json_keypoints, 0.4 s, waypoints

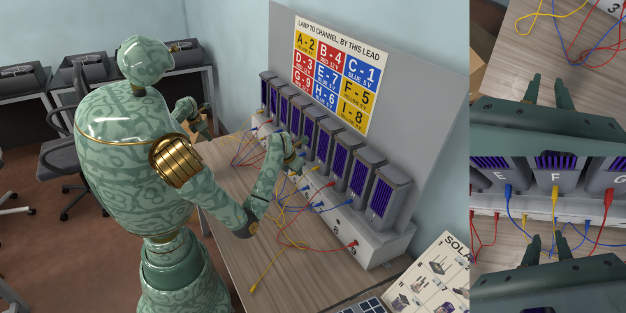R 519 -184 192, 48 7 -87, 14 -99 0, 28. L 365 276 156, 38 0 -93, 0 -100 1, 28. Base. Camera -108 -829 981, 38 68 -63, 85 -53 -6
{"right": {"points": [461.3, -192.4, 296.6, 515.6, -160.3, 191.7, 522.4, -207.6, 191.6]}, "left": {"points": [320.0, 276.2, 267.2, 365.2, 251.8, 156.2, 365.1, 299.6, 155.9]}, "base": [0.0, 0.0, 0.000]}

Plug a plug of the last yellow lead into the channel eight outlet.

{"right": {"points": [416.0, -207.1, 265.5, 442.6, -149.9, 160.7, 475.0, -185.1, 160.6]}, "left": {"points": [319.9, 276.0, 267.0, 365.0, 251.2, 155.9, 365.3, 299.0, 155.7]}, "base": [0.4, -0.1, 0.001]}
